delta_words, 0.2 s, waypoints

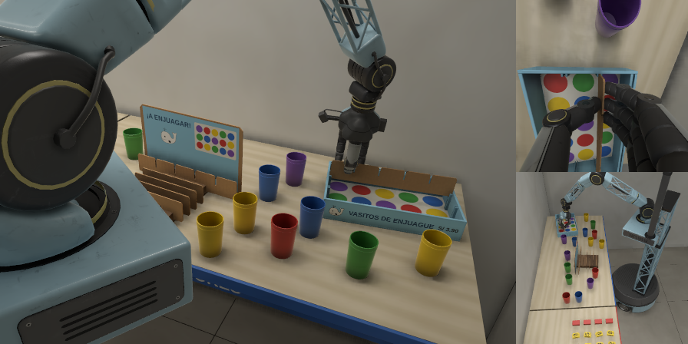R 276 485 941, 2 98 18, 23 -18 96, 0, tips 0 -12 175, 30 9 178, 0 10 178, -30 10 178. Base. Camera 584, 3 49 87, 100 -5 0

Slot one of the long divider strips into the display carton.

R left 1 down 2 tipaway 0t500510496i500496498m500495498r500494498 B500500500
